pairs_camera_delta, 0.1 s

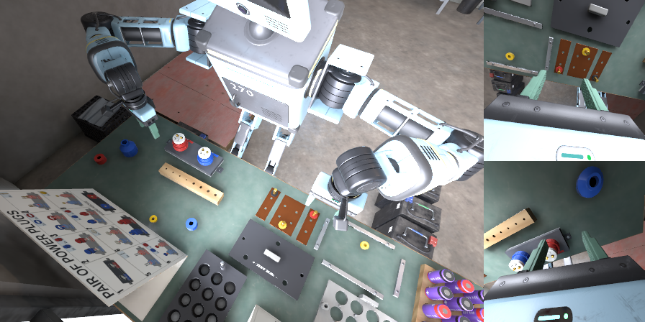R -322 -112 797, -2 54 84, -74 -57 35, 66. L 217 127 614, -4 52 85, -86 -45 24, 68. Base. Camera 754, 3 -53 -85

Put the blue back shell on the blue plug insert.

R: position x=-58 y=+1 z=-8 rotation rx=+0.6 ry=-3.7 rz=-4.8 grip=+4 | L: position x=+0 y=+0 z=+0 | base forward=+0 left=+0 turn_left=+0.0
